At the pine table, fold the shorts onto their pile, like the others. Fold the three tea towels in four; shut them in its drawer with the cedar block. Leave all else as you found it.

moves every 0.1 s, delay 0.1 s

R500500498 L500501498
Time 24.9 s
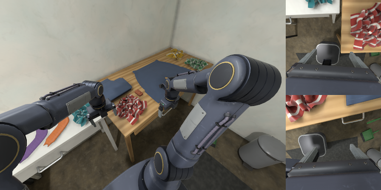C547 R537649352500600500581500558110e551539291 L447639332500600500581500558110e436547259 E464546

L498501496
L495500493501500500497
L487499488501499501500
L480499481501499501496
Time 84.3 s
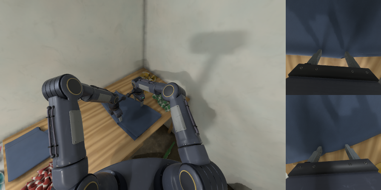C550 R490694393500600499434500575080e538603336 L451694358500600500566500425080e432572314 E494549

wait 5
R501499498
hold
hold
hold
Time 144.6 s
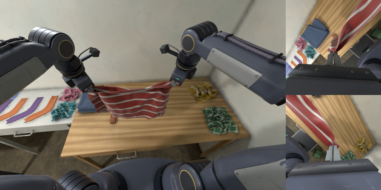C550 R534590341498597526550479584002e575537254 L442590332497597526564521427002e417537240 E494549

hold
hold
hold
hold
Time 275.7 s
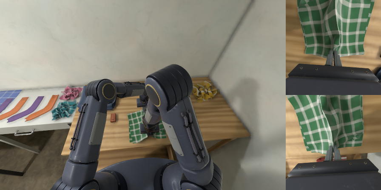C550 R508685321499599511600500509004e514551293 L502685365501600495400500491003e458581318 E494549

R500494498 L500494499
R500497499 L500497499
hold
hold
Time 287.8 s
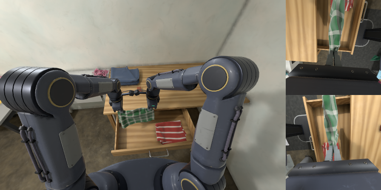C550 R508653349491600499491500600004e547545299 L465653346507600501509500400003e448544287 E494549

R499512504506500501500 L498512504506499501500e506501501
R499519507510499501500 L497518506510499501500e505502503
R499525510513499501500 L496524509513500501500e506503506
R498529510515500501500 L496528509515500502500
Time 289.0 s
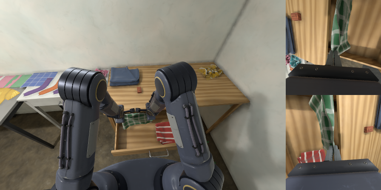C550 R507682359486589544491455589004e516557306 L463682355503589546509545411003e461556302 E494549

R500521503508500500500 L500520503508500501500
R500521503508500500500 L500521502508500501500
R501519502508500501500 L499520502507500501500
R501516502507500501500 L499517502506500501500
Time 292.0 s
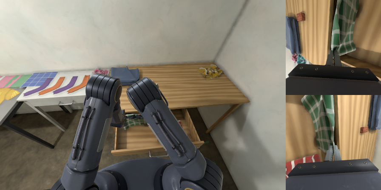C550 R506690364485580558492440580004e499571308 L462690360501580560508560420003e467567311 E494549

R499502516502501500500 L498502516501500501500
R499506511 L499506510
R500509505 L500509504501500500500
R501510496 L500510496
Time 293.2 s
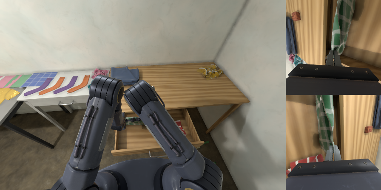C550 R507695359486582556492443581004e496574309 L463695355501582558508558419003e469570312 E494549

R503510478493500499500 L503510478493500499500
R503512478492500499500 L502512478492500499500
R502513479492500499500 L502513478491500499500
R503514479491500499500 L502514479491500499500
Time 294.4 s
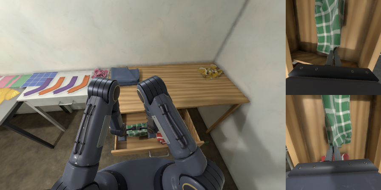C550 R509712334489597520491479597004e508578321 L465712330505597522509521403003e462578319 E494549

R502515487492500499500 L501515486492500500500
R501513489493500499500 L501514489493500500500
R501514488494500499500 L501514489494500499500
R501514488494500499500 L501514489494500499500
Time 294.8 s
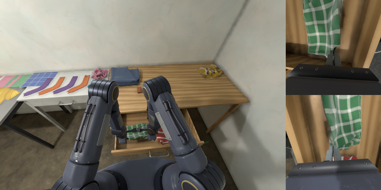C550 R510717330490599511490488599004e512582324 L466717326505599512510512401003e461582321 E494549

R501514490494500500500 L501514490494500500500
R502513491494500500500 L501513491495500500500
R502511492495500500500 L501511492495500499500
R500507494497500499500 L500508494
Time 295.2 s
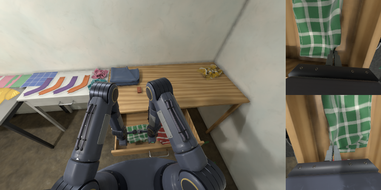C550 R510723326491600502490497599004e516587328 L466723322506600504510504401003e459587324 E494549

R500505496 L500505496498500500500
R500503497 L500503497
R501502499499500500500
hold
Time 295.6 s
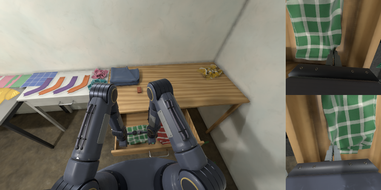C550 R510725324491600500490500600004e516589329 L466725320507600501509500400003e458589325 E494549

hold
hold
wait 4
R500502499500500500514 L499502499500500500514
R500502499500500500503 L499502499500500500504
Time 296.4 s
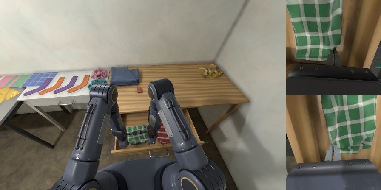C550 R510725324491600499490500600004e517589330 L466725320507600501509500400003e458589325 E494549

R500502499500500500510 L500502499500500500511
hold
R501502498500500500518 L500502498500500500519
R500502497 L500502497
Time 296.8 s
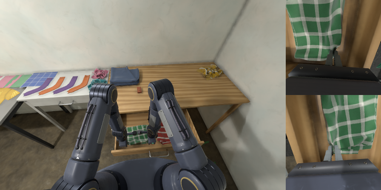C550 R510725324491600499490500600018e517590330 L466725320507600501509500400013e458590325 E494549

R500501494 L501501494
R501500492 L501500492
R501500490 L501500490
R501500490 L501500490
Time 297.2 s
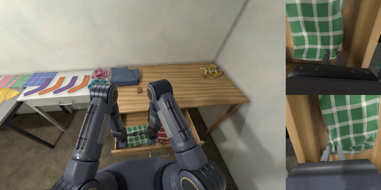C550 R511725322491600499490500600022e515590329 L466725318507600501509500400022e459590325 E494549

R501498491 L501498491
R501495493 L501495493
R501490495 L501489495
R500483497 L501483498
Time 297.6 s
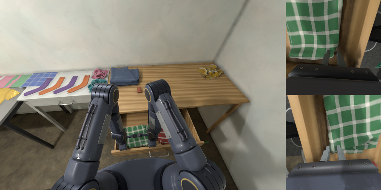C550 R511724319491600499490500600022e514588328 L467724314507600501509500400022e460588324 E494549

R500479499 L500479499
R500478500 L500478500
R501476501500501500503 L499476501500498500503
R501471502500504500500 L498471502500496500500
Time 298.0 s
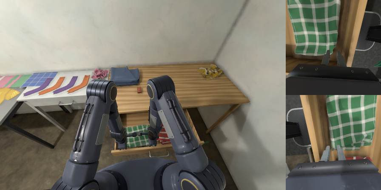C550 R511715319491600499490500600022e518578325 L467715314507600501510500400022e459578320 E494549

R504466504500506500507 L496467503500493500507
R507464506500508500500 L494465504500492500500
R511465508500508500503 L491465506500492500503
R514466509500508500500 L488465507500492499500
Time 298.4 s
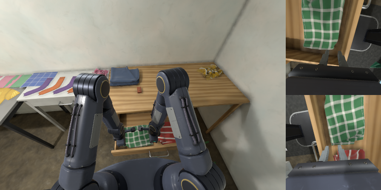C550 R513701321491600500500500600032e529563318 L465701316507600502519500402032e454563311 E494549

R517468511500508500504 L485467508500492499504
R520470512500508500500 L483470508500492500500
R522472513500508500503 L481472509500492500503e487477474
R524472515500508500500 L480472510500492500500
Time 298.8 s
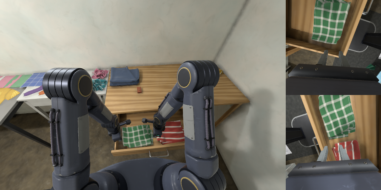C550 R521687326491600501511500599039e545553310 L458687320507600503530500405039e446552300 E494549

R524475515500507499503 L479475510500493500503
R526475516500507499500 L477475511500493500500
R524479514500506500500 L479479510500494500500
R519485512500505500500 L483485507500496500500
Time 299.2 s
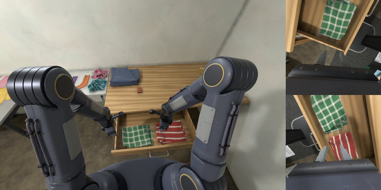C550 R531676333492600502521500598042e557548302 L449676325508600504540500408042e440546291 E494549

R513492508 L489492504500497500500
R506497503 L494497502
R501500499 L499500500
hold
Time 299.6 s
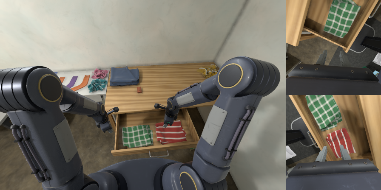C550 R535673335492600502525500597042e560547300 L445673326508600504543500410042e438545289 E494549

hold
hold
hold
B504496500
B510490500
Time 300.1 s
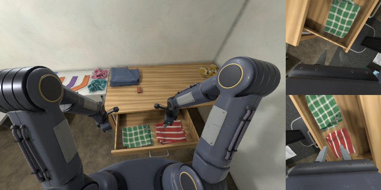C549 R535673335492600502524500597042e560547300 L446673327508600504543500410042e439545289 E494549

B519483500
B527476500
B534469500
B539464501
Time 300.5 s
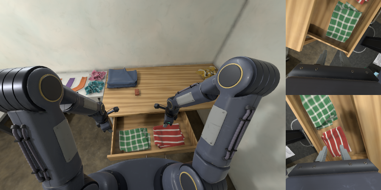C550 R535673335492600502524500597042e561547299 L446673326508600503543500410042e439545287 E494549

B544460501
B548456500
B550453500
B553450500
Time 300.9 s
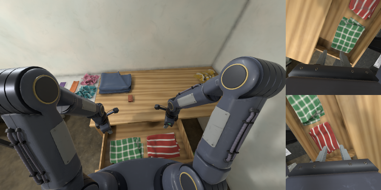C550 R536672332492600502524500597042e561545295 L446672323508600504543500410042e439543284 E494549

B554451501
B552453500
B549455500
B545458500
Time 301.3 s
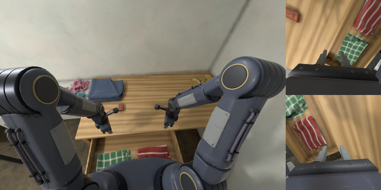C550 R536672331492600502524500597042e561545294 L446672322508600504543500410042e439543282 E494549

B541463501
B536468500
B529474500
B520481500
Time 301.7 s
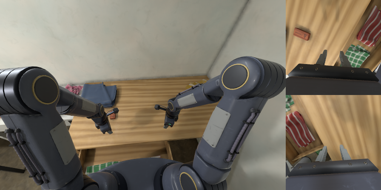C550 R535673331492600502524500597042e559545292 L446672322508600504543500410042e437543280 E494549

B513488500
hold
hold
hold
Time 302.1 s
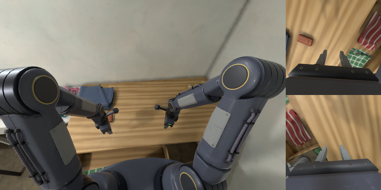C550 R535672331492600502524500597042e560545293 L446672322508600504543500410042e438543282 E494549

hold
hold
hold
hold
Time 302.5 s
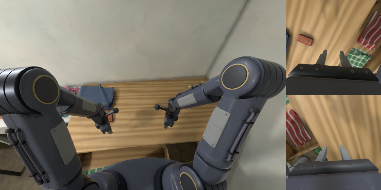C550 R535672331492600502524500597042e561545294 L446672323508600504543500410042e439543283 E494549

R504500501500501500500
R509499505501503501500
R518498511501505502500
R526498516502507503500
R534497522502510504500
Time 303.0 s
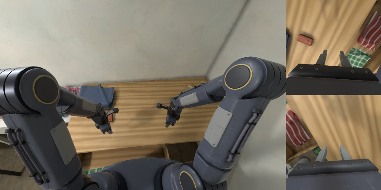C550 R541672335490599503529500596042e566546293 L446672323508600504543500410042e439543283 E494549

R538497525503511504503
R541497528503512504500
R541498529503512504500
R540499529503512505500
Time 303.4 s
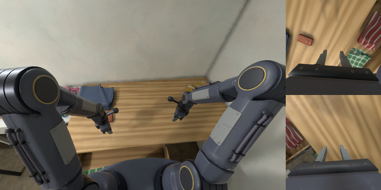C550 R556670346485598509544499590045e576549292 L446672323508600504543500410042e439543283 E494549

R538499528503512505500
R539499529503512505500
R539499530503512504500
R538500530503512504500
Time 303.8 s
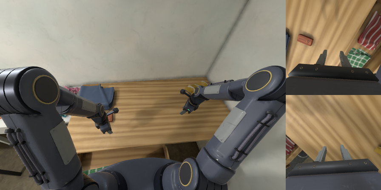C550 R572670358480597515559499581045e584554294 L446672323508600504543500410042e439543283 E494549

R538500531503513504500
R537501530504513504500
R537503531505513504500
R537507531506513504500
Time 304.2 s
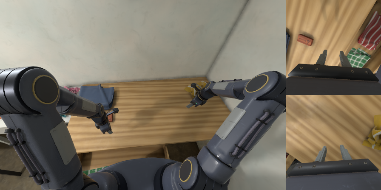C550 R588670371478595523572500569045e590562298 L446672323508600504543500410042e438543283 E494549

R536511532506514503500
R535515532506514503500
R533517531505513503500
R533520530505513503500
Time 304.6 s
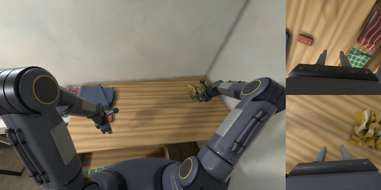C550 R603675385479591535584499554045e597574304 L446672323508600504543500410042e438543283 E494549

R530520529506513503500
R528520527506512502500
R523518524505510502500
R516513516503507501500
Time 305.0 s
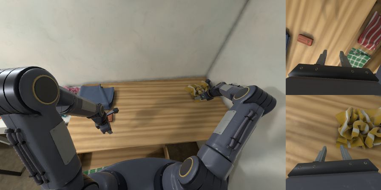C550 R616683397482588544592500539045e600588309 L446672322508600504543500410042e438543283 E494549

R510508509502505501500
R504502503
hold
hold
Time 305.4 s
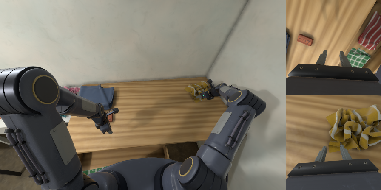C550 R620686401483587547594500533045e601592311 L446672322508600504543500410042e438543283 E494549

R498500498
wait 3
R498499498
hold
hold
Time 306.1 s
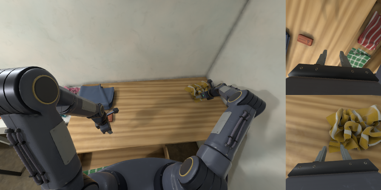C550 R620686401483587547594500533045e601592311 L446672322508600504543500410042e438543283 E494549

hold
R500503495
R502506492501499500496
R504511490501497500500
R505516489502496501493
